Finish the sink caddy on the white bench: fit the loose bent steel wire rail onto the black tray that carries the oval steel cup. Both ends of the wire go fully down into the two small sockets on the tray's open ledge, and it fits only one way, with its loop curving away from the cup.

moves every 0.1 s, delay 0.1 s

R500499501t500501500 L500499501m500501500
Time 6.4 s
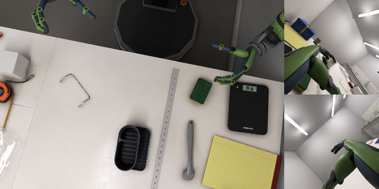C579 R447657330546496411415471457118t515472641i523610644m506610644e431592442 L569710321400507498499510599118t515527641i523390644m506390644e635624380

R497503501500499502500t500506502i500494500m500494500 L493499501499500499500t500495502i500506500m500506500
R493509501501497506500t500511502i500488500m500488500 L482500500497500498500t500489502i500512500m500512500
R487519500502495511500t500511504i500488500m500488500 L464500498494501497500t500489502i500512500m500512500
R482529499504492516500t500512501i500488500m500488500 L446500496491502496500t500492503i500512500m500512500
R478535498505491520500t500509499i500488500m500488500 L433500495488502494500t500490500i500512500m500512500
R477539498505490522500t500505498i500488500m500488500 L427501495487502493500t500492499i500512500m500512500
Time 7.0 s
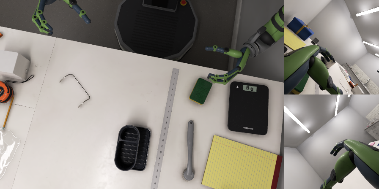C579 R444663330551504414421463452090t515488645i523594644m506594644e428594437 L559710319401510498500516599094t515516645i523406644m506406644e631626376

R477539498505489523500t500505500i500488500m500488500 L425501495486502493500i500512500m500512500
R478540497505489523500t500506501i500488500m500488500 L425501495485503493500t500495500i500512500m500512500
R479539497506489523500i500488500m500488500 L425502494485503493500t500492499i500512500m500512500
R480538496506489523500t500507499i500488500m500488500 L425502495484503492500t500491500i500512500m500512500
R481537496506489523500t500507501i500488500m500488500 L425502495484502492500t500493501i500512500m500512500
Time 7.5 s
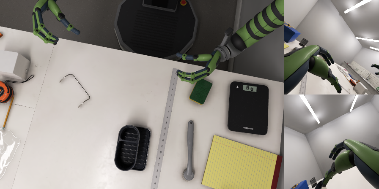C579 R435681328558529424446444437060t515497644i523572644m506572644e424599429 L527712316402520499507536593060t515503645i523428644m506428644e620630365

R482537496505489523500t500510502i500488500m500488500 L425503495483502491500t500491501i500512500m500512500
R483536496505489523500t500512502i500495500m500495500 L425503495482503491500t500490501i500505500m500505500e452511476
R485536495505489523500t500511501i500494500m500495500 L425504495481503491500t500489501i500506500m500505500
R485536495506489523500t500511500i500497500m500496500 L425504495480503490500t500488501m500503500
R487535494506489523500t500511500e501512477 L425505496479503490500t500488501i500503500m500503500
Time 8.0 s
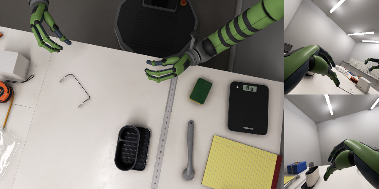C579 R429695327557549434471437428034t515511646i523560644m506561644e421604421 L501714314405530498515554583035t515490646i523440644m506439644e602634356

R488535494506489524500t500503500i500499500m500499500 L428505496478503489500t500489500
R489534494505489524500t500507501i499494498m500497499 L431505496477504489500t500494501i499505498m500503499
R490534494505489524500t499503500i500499500m500500499 L437506496477504488500t500500499i500500499m500501500
R491533494505489523500t499504500i500501500m500501500 L442507497477504488500t500499500i500500499
R492532493505489523500t500504500i500499500m500499500 L449507498477504488500t500488500i499505499m500503499
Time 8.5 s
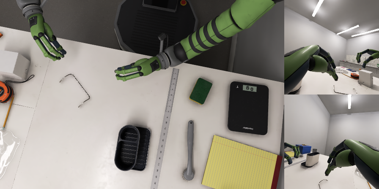C579 R423712325545572447506439421021t515522647i523557644m506558643e422608413 L472717311411544491530573561021t515479647i523443643m506443644e582638352

R493532493505489523500t501514500i499492497m500495499 L454508498477504489500t500498500i500499501m500499500
R494532493505489523500t500502500i500499500m500499500 L461508498477503489500t500495500i500501500m500501499
R495532493506490524500t500497499i501505501m500502500 L467509499477503489500t500505499i501496501m500498500
R496532492506490524500m500504501 L475509500478503489500
R497531492505489524500t500497500 L482508500480503490500m500498501
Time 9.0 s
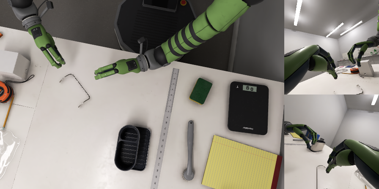C579 R420724323530585457532449420017t515525647i523557643m506557643e425612406 L458721309417552481543582538016t515475647i523443643m506443643e568640351

R498531492505489523500e517510477 L488506500483503492500
R498530492505489523500 L493505501486503493500
R500528492505490522500 L496503501
R500525493505491521500 L499501501495501497500e492499502
R501521495504492517500 L500500501498500499500
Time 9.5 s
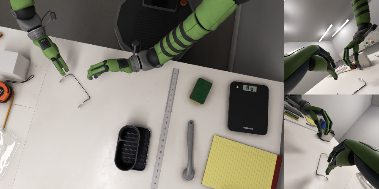C579 R418737319508594466556467424020t515524647i523559644m506559644e431616398 L453724309421556473552583519018t515475646i523442643m506441644e564640352

R501516496503494514500
R501511497502496509500
hold
hold
hold
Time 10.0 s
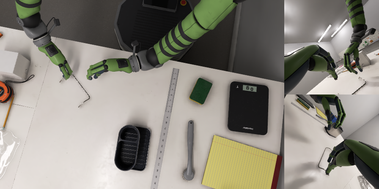C579 R417743318496595469565479427020t515524647i523559644m506559644e434617395 L453724309422556473553583519018t515475646i523442643m506441644e563640353

R501499501500500501500
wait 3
L501499501
hold
R501498502 L502498502
hold
